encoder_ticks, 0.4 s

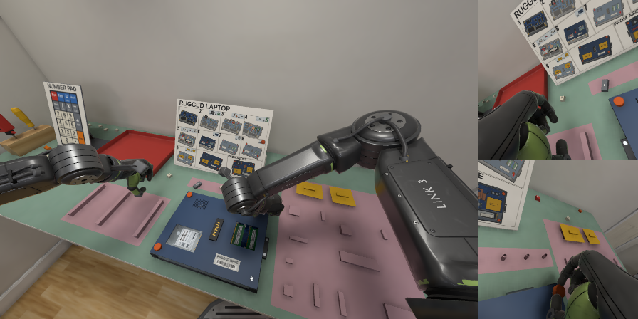R joints 99 12 -114 116 -104 102 -19, 384 -79 831, 1 -2 -100, 55 -83 2, 6, tips 18 32 106, 18 61 108, 6 44 66, -10 42 60, -22 40 54. L joints 121 76 -124 129 62 -62 61, 430 299 906, -1 1 -100, -100 -1 1, 15, tips 17 -25 107, 18 -68 108, 6 -44 74, -10 -40 66, -21 -39 60. Torso joints 341. Base. Head 0 42. Camera 105 2 1316, 74 0 -67, 0 -100 0
3179,2179,755,3370,866,3212,1830,6,18,32,106,18,61,108,6,44,66,-10,42,60,-22,40,54,3428,2911,641,3514,2754,1340,2738,15,17,-25,107,18,-68,108,6,-44,74,-10,-40,66,-21,-39,60,341,0,0,2048,2048,2527

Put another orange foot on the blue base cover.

3166,2180,746,3368,854,3204,1833,3,18,33,105,18,58,106,6,44,68,-10,42,61,-21,40,55,3427,2911,627,3513,2740,1350,2746,16,18,-26,107,18,-68,108,7,-44,75,-10,-40,65,-21,-39,60,347,0,0,2048,2048,2526
